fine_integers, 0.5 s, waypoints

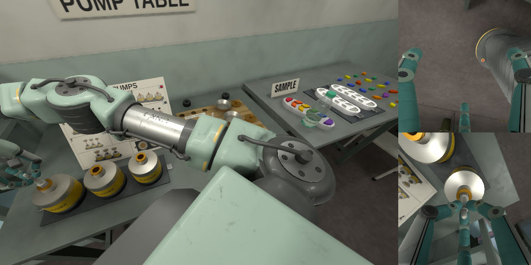R 574 114 165, 0 0 -100, 7 100 0, 8, tips 0 -13 147, 10 5 147, -11 6 147. L 301 384 188, 0 0 -100, 33 -95 0, 142, tips 0 82 147, 71 -41 147, -71 -41 147. Base. Head -50 48. Camera 76 -57 567, 43 -52 -74, -77 -64 0
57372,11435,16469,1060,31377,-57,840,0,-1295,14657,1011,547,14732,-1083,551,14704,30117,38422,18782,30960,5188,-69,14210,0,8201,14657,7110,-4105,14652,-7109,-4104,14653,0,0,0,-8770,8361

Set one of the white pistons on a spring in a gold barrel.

57375,11411,14950,1069,31384,-44,2990,0,-2354,14643,2173,1184,14717,-2136,1154,14693,30138,38410,18780,30969,5189,-70,14210,0,8202,14656,7110,-4105,14652,-7109,-4104,14653,4,4,2,-8768,8361
